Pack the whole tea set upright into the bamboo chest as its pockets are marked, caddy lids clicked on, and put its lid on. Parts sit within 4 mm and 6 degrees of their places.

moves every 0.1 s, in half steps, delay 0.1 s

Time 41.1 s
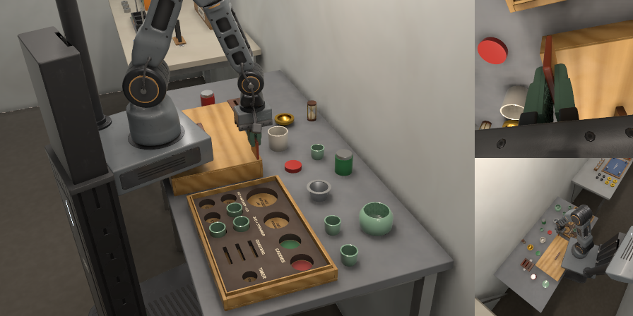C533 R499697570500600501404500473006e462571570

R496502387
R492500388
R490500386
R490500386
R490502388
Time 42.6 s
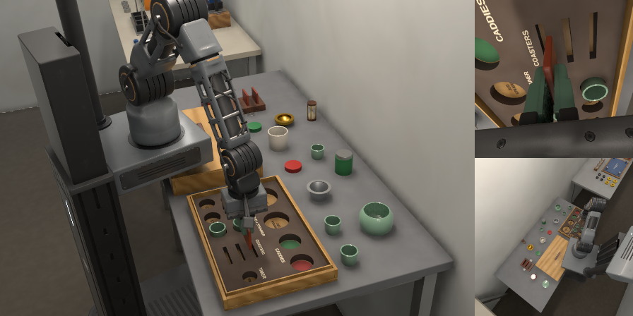C533 R493709495500600500404500473006e465587529

R500500500500500500500
hold
hold
R500502500
R504502499
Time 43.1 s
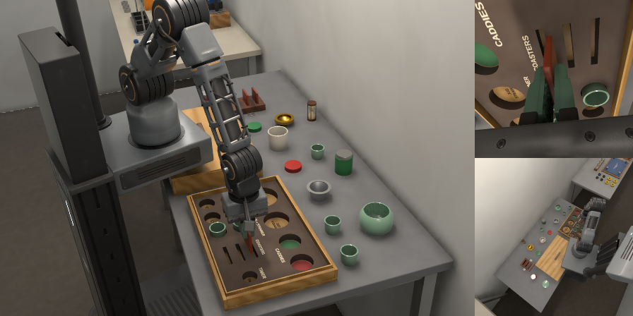C533 R493709494500600500404500472006e465587529

R508504499
R510504500
R512504502
R512504500
R508506499
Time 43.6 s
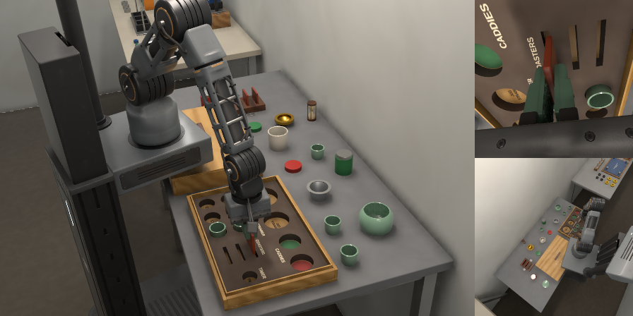C533 R495710495500600500404500472006e467589529

R502510500
R500512502
R500512500
R500510500
R500510500
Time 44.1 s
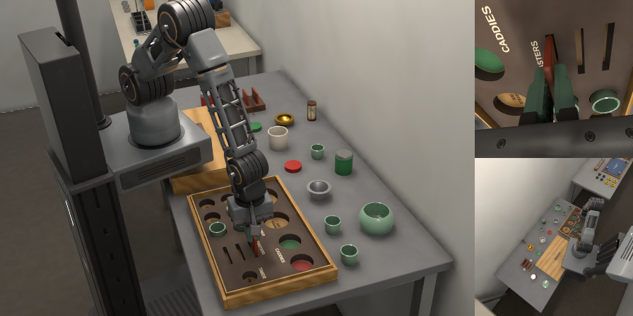C533 R496713495500600500404500472006e468590528

R500512500
R500512500
R500510500
R500510500
R500510500
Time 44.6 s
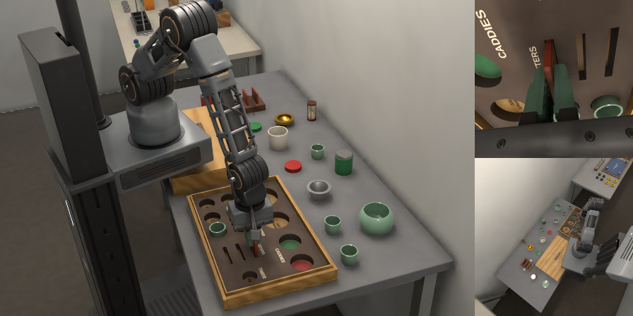C533 R496716495500600500404500472006e469592526

R500508500
hold
hold
R500502500500500500514
hold
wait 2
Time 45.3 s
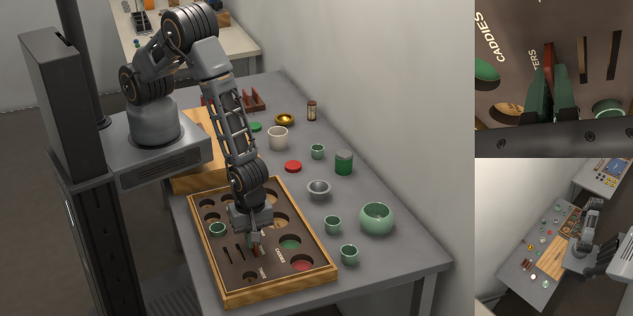C533 R496717495500600500404500472006e469593526

hold
hold
hold
hold
R500474500
R501448504
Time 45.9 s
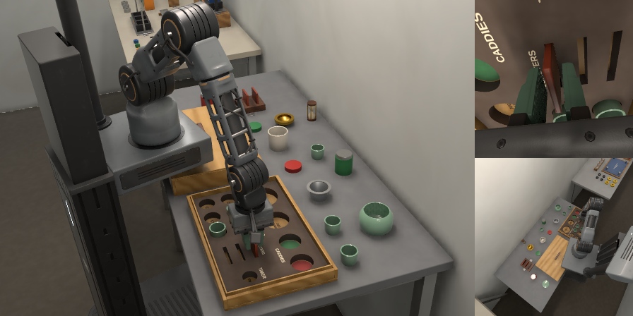C533 R496717494500600500404500472020e469594526

R501440520
R503448544
R506464574
R506480598
R507492608
